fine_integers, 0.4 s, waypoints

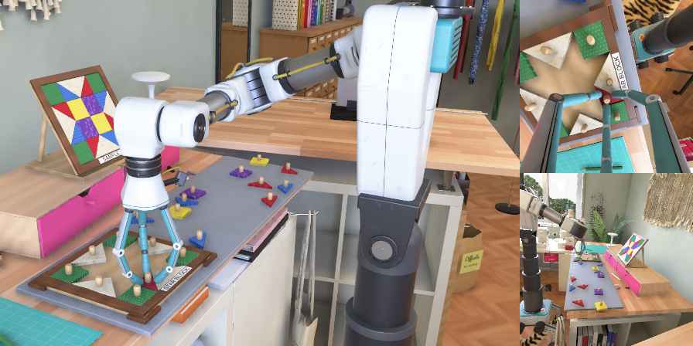R 419 90 36, 0 0 -100, -67 74 0, 22, tips 0 -17 199, 15 9 199, -15 9 199. Base. Camera -98 801 572, 37 -86 -36, -91 -41 4
41853,9050,3551,11357,-29290,-33,2206,0,-1734,19887,1496,911,19892,-1488,910,19880,0,0,0

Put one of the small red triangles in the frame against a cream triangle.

41894,9111,4112,11360,-29293,-30,2670,0,-1990,19927,1696,1011,19992,-1672,981,19984,-17,-19,-3
